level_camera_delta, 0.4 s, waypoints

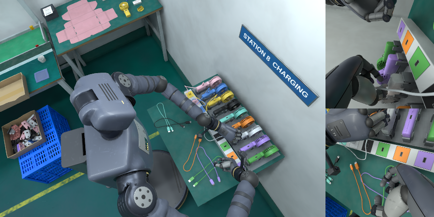R 122 1113 244, -86 44 26, 51 71 48, 11, tips 17 28 107, 17 66 108, 6 43 74, -10 40 66, -22 39 60. L 260 1134 383, 72 67 19, -47 27 84, 7, tips 15 -31 124, 16 -62 125, 6 -44 74, -10 -40 66, -22 -39 60. Base. Camera 1224, -12 88 45, 99 14 0

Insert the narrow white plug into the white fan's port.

R500500500500500500501t499501500i501500499m500500500r500501499l500500500 L499502499500500500499t500500500i499500500m500500500r500500500l501500499
